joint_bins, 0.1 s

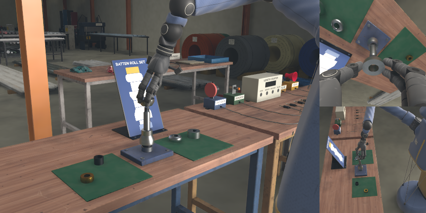R joints 122 39 -114 118 -64 4 58, 756 -137 230, 30 14 -94, -35 94 3, 48, tips 0 -35 176, 15 36 177, -15 35 177. Torso joints 646. Base. Camera -11 777 508, 59 -76 -25, -79 -61 1

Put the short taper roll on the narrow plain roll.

126 128 128 128 129 126 128 57 128 128 128 128 128 128 128 128 128 128 128 128 128
